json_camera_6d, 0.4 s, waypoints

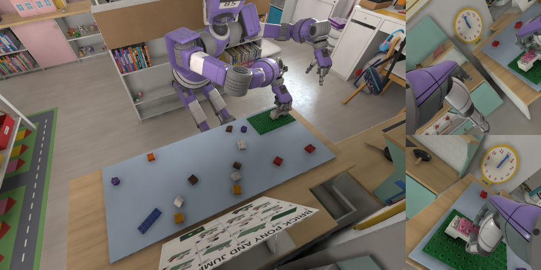R 405 -133 974, 6 64 76, 44 67 -60, 9, tips 16 28 106, 18 60 107, 6 44 66, -10 42 59. L 582 -302 978, 6 64 77, -26 -73 63, 71, tips 15 12 123, 15 -104 124, 6 -44 74, -10 -41 66. Base. Camera 753, -5 -64 -77
{"right": {"position": [0.405, -0.133, 0.974], "rotation": [0.896, -0.373, 0.241, 0.440, 0.670, -0.598], "gripper": 0.009, "thumb": [0.016, 0.028, 0.106], "index": [0.018, 0.060, 0.107], "middle": [0.006, 0.044, 0.066], "ring": [-0.010, 0.042, 0.059]}, "left": {"position": [0.582, -0.302, 0.978], "rotation": [-0.964, 0.235, -0.124, -0.259, -0.733, 0.629], "gripper": 0.071, "thumb": [0.015, 0.012, 0.123], "index": [0.015, -0.104, 0.124], "middle": [0.006, -0.044, 0.074], "ring": [-0.010, -0.041, 0.066]}, "base": [0.000, 0.000, 0.000]}

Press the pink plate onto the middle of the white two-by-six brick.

{"right": {"position": [0.403, -0.132, 0.974], "rotation": [0.897, -0.368, 0.246, 0.439, 0.671, -0.597], "gripper": 0.005, "thumb": [0.016, 0.031, 0.105], "index": [0.019, 0.058, 0.105], "middle": [0.006, 0.045, 0.066], "ring": [-0.010, 0.042, 0.059]}, "left": {"position": [0.582, -0.302, 0.977], "rotation": [-0.964, 0.235, -0.124, -0.259, -0.733, 0.629], "gripper": 0.071, "thumb": [0.015, 0.012, 0.123], "index": [0.015, -0.106, 0.124], "middle": [0.006, -0.044, 0.074], "ring": [-0.010, -0.041, 0.066]}, "base": [0.000, 0.000, 0.000]}
